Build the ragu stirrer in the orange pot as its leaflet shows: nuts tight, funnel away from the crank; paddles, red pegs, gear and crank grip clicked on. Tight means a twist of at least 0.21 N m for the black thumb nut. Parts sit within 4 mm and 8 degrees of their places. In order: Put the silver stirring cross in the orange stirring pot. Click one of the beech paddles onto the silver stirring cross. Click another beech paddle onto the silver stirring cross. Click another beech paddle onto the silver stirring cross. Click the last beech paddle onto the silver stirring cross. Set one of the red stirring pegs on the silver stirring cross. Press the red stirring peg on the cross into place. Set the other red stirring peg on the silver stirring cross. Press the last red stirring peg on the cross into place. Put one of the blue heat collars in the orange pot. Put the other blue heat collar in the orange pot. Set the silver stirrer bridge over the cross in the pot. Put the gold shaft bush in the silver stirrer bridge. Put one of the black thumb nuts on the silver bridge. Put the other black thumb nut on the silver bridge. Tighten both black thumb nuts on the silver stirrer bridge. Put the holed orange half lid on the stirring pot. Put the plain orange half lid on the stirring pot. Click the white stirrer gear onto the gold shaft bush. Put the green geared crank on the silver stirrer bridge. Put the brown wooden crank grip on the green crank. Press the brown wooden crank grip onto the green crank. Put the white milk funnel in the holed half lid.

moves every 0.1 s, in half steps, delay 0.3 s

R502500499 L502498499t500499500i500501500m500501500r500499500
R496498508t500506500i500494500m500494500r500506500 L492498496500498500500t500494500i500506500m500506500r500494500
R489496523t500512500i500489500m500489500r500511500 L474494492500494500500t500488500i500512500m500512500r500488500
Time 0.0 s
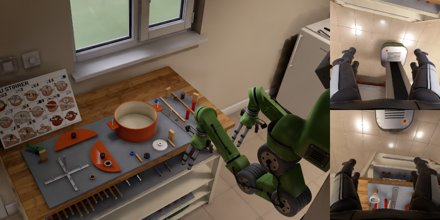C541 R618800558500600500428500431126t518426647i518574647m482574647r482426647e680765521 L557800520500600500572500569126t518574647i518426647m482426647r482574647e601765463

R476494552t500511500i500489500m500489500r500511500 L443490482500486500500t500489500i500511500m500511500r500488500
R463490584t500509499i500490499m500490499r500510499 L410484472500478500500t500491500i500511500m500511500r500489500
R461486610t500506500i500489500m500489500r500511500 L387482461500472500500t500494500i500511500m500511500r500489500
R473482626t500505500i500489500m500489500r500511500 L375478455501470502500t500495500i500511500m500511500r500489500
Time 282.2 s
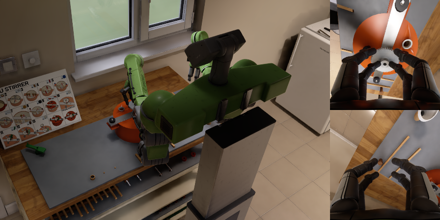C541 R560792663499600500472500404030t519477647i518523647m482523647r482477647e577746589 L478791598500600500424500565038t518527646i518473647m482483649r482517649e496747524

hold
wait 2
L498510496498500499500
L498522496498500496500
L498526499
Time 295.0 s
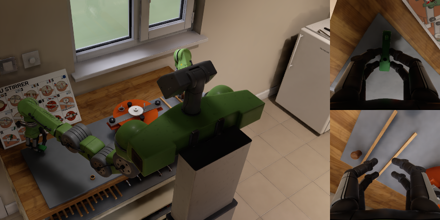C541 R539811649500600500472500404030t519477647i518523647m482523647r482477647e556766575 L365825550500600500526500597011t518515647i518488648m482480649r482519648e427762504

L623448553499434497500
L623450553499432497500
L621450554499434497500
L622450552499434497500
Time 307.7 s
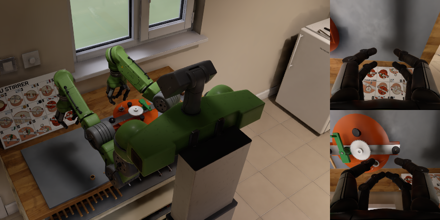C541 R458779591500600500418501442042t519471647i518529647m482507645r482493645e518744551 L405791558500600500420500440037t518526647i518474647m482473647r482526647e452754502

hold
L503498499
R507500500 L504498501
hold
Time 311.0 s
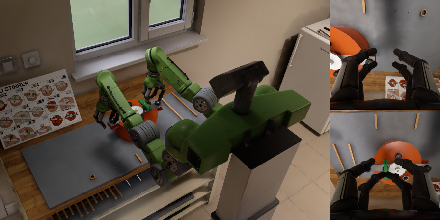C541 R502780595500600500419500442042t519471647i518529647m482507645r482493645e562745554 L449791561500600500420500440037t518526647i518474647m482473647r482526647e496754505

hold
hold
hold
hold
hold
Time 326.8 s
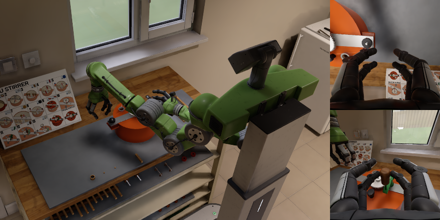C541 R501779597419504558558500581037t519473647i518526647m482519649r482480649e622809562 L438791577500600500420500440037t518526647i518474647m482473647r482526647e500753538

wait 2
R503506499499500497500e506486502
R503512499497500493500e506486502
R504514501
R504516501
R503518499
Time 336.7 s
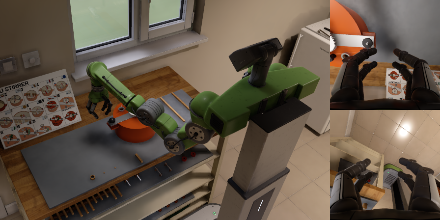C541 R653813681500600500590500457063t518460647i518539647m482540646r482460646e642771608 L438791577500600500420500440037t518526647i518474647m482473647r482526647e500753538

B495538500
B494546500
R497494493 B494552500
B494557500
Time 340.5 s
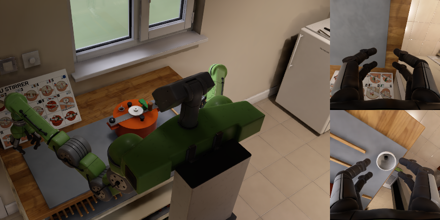C541 R583812619500600500590500457063t518460647i518539647m482540646r482460646e572771545 L368791515500600500420500440037t518526647i518474647m482473647r482526647e431753476

R504538498
R501524498
hold
R499498497
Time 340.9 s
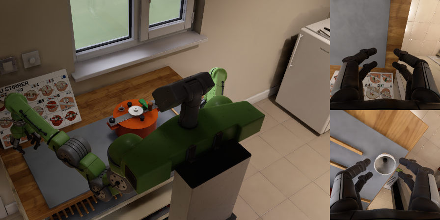C541 R584819619500600500591500457063t518460646i518539647m482540646r482460646e572775545 L368791515500600500420500440037t518526647i518474647m482473647r482526647e431753476

hold
Rt500510500i500492500m500491500r500509500
Ri500487500m500486500r500514500
Ri500488500m500488500
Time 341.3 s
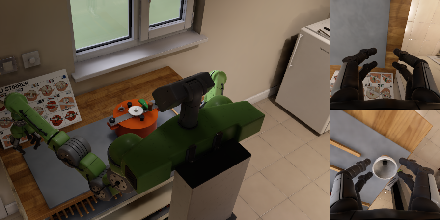C541 R584822619500600500590500457063t518460647i518539647m482540646r482460646e572777545 L368791515500600500420500440037t518526647i518474647m482473647r482526647e431753476

Rr500507500
Rt500503500i500493500m500494500r500506500
Rt500505500i500489499m500491500r500509499
Rt500507499i500486498m500489499r500512498
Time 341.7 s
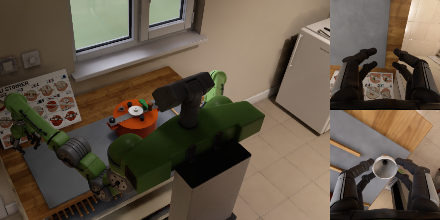C541 R584822619500600500590500457046t518469647i518530647m482530647r482470647e572777544 L368791515500600500420500440037t518526647i518474647m482473647r482526647e431753476

Rt500509499i500484496m500487498r500514497
Rt500510498i500483495m500486496r500517496
Rt500512497i500483495r500519495
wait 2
R501482498
R499464497
R491442499
R476430500
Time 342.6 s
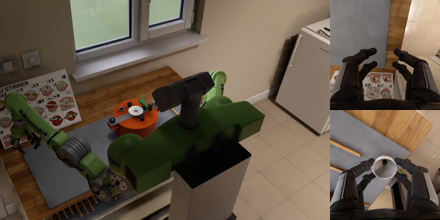C541 R584822619500600500590500457043t519470647i518529647m482527647r482472647e572777544 L368791515500600500420500440037t518526647i518474647m482473647r482526647e431753476

R442432503
R406444506
R387450505
R378450503
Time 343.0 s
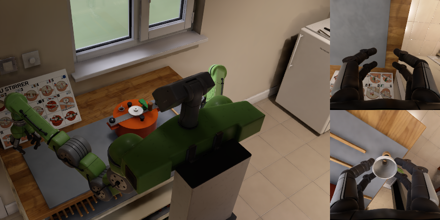C541 R582811619500600501590500457043t519470647i518529647m482528647r482472647e571770545 L368791515500600500420500440037t518526647i518474647m482473647r482526647e431753476

R376450500
R377450498
R380450495
R379450492
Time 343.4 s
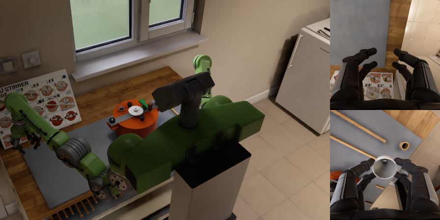C541 R559800620501600500590500457043t519470647i518529647m482528647r482472647e562763547 L368791515500600500420500440037t518526647i518474647m482473647r482526647e431753476

R376450490
R377454488
R377458485
R374462481501502503500
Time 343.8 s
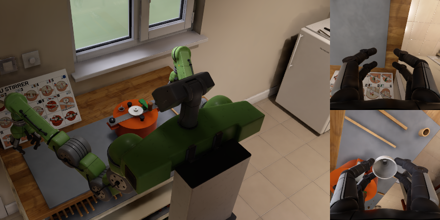C541 R531789620501600500590499457043t519470647i518529647m482528647r482472647e551754550 L368791515500600500420500440037t518526647i518474647m482473647r482526647e431753476

R375470477
R376484472
R375504470
R378520469
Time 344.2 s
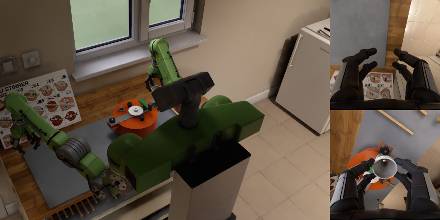C541 R504780617501600500590499457043t519470647i518529647m482528647r482472647e537745553 L368791515500600500420500440037t518526647i518474647m482473647r482526647e431753476

R391538471
R409550473e444534500
R442548482e466524496
R475536490
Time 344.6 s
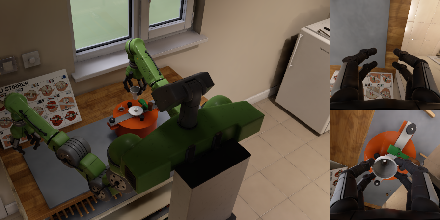C541 R476780610501600500590499457043t519470647i518529647m482528647r482472647e521744554 L368791515500600500420500440037t518526647i518474647m482473647r482526647e431753476

R495520497
hold
hold
R506500499
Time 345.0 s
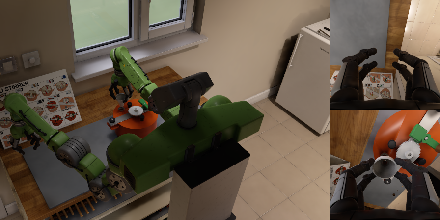C541 R461789606501600500590499457043t519470647i518529647m482528647r482472647e513749553 L368791515500600500420500440037t518526647i518474647m482473647r482526647e431753476

hold
hold
hold
hold
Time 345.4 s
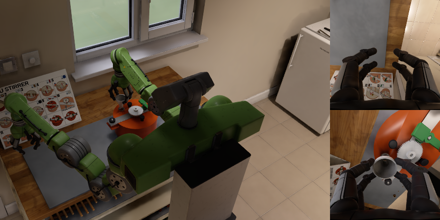C541 R461790606500600500590500457043t519470647i518529647m482528647r482472647e513751553 L368791515500600500420500440037t518526647i518474647m482473647r482526647e431753476

R506498499
R507498500
hold
R506500499
hold
R504498498
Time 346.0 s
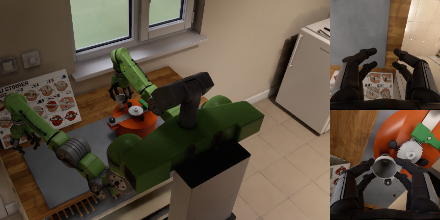C541 R462790606500600500590500457043t519470647i518529647m482528647r482472647e513751553 L368791515500600500420500440037t518526647i518474647m482473647r482526647e431753476

hold
hold
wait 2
R501506498497500501500
R501514498494500501500
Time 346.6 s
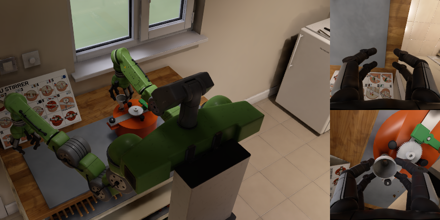C541 R462790606500600500590500457043t519470647i518529647m482528647r482472647e514751553 L368791515500600500420500440037t518526647i518474647m482473647r482526647e431753476

R502518497
R504520498
R504524498
R504526498
R504522498
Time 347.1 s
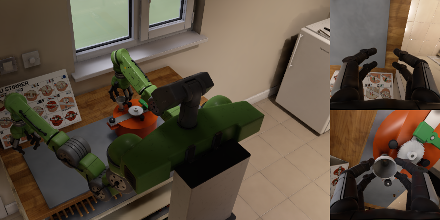C541 R461793606500600498590499457043t519470647i518529647m482528647r482472647e513752554 L368791515500600500420500440037t518526647i518474647m482473647r482526647e431753476

R504516498
hold
hold
hold
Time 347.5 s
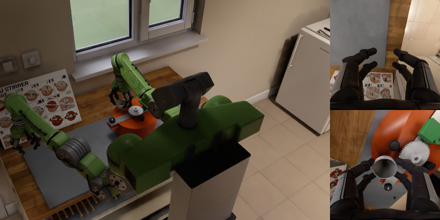C541 R461799606500600498590499457043t519470647i518529647m482528647r482472647e514757554 L368791515500600500420500440037t518526647i518474647m482473647r482526647e431753476

Rt500492500i500509500m500509500r500491500
Rt500486500i500515500m500515500r500485500
Rt500482499i500516500m500516500r500484500
Rt500493499i500510499m500510499
Rt500503500i500499499m500500499r500500499
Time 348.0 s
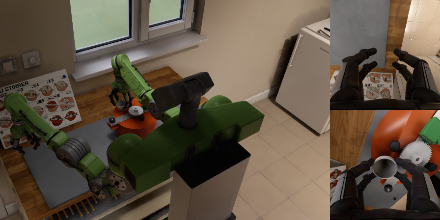C541 R461800606500600498590499457045t519469647i518530647m482529647r482471647e514757554 L368791515500600500420500440037t518526647i518474647m482473647r482526647e431753476

Rt500507500i500495499m500496499r500505499
Rt500506501i500495500m500495500
Rt500503500i500497500m500497500
Ri500498500
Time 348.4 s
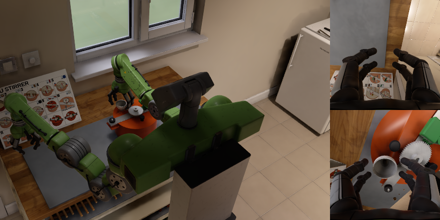C541 R461799606500600498590499457071t519456646i518543647m482542647r482457647e514757554 L368791515500600500420500440037t518526647i518474647m482473647r482526647e431753476

Rr500501500
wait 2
R506482499
R507464500
R519454508
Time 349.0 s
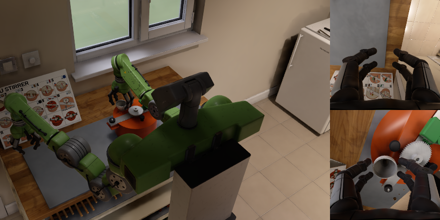C541 R461799606500600498590499457060t519462647i518538647m482538647r482462647e514757554 L368791515500600500420500440037t518526647i518474647m482473647r482526647e431753476

R535454519
R564468542
R591486558
R608496569500500500500
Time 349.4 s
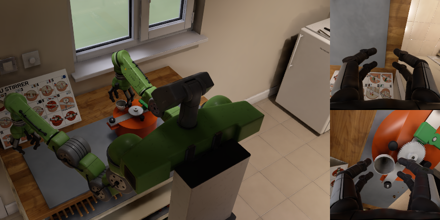C541 R463793607499600498590500457060t519462647i518538647m482538647r482462647e514753554 L368791515500600500420500440037t518526647i518474647m482473647r482526647e431753476

R612496573
R614496574503500499500
R614496574
R614496571
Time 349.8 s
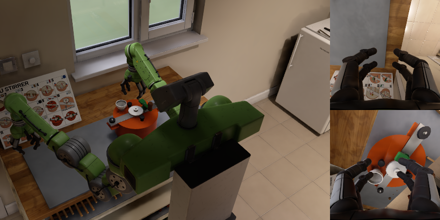C541 R480789619499600498590500457060t519462647i518538647m482538647r482462647e523749560 L368791515500600500420500440037t518526647i518474647m482473647r482526647e431753476

R614498571
R606498568
R596496562503500499500
R571496544
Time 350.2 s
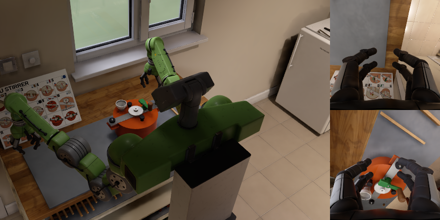C541 R504789636499600499590500457060t519462647i518538647m482538647r482462647e535746568 L368791515500600500420500440037t518526647i518474647m482473647r482526647e431753476

R543498525
R519498508
R504496501
hold
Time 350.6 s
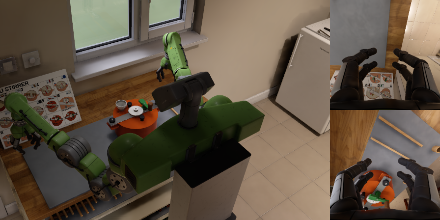C541 R524789649499600499590500457060t519462647i518538647m482538647r482462647e544742577 L368791515500600500420500440037t518526647i518474647m482473647r482526647e431753476

hold
hold
hold
R499498494
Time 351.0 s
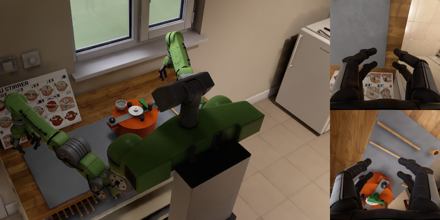C541 R526788651499600499590500457060t519462647i518538647m482538647r482462647e545741578 L368791515500600500420500440037t518526647i518474647m482473647r482526647e431753476

hold
hold
R502500494
hold
hold
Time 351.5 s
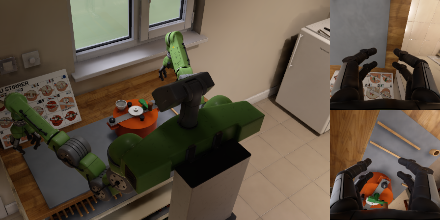C541 R526788651500600500590500457060t519462647i518538647m482538647r482462647e545741578 L368791515500600500420500440037t518526647i518474647m482473647r482526647e431753476

hold
hold
hold
hold
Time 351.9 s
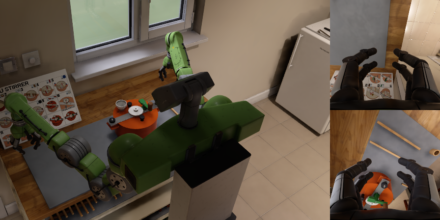C541 R526788651500600500590500457060t519462647i518538647m482538647r482462647e545742577 L368791515500600500420500440037t518526647i518474647m482473647r482526647e431753476

hold
hold
hold
hold
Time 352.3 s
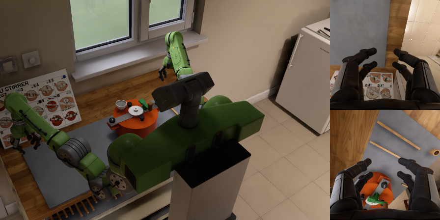C541 R526788651500600500590500457060t519462647i518538647m482538647r482462647e545742577 L368791515500600500420500440037t518526647i518474647m482473647r482526647e431753476

hold
hold
hold
hold
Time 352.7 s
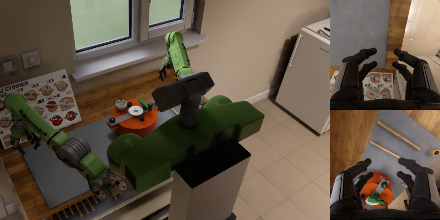C541 R526788651500600500590500457060t519462647i518538647m482538647r482462647e545742577 L368791515500600500420500440037t518526647i518474647m482473647r482526647e431753476

done
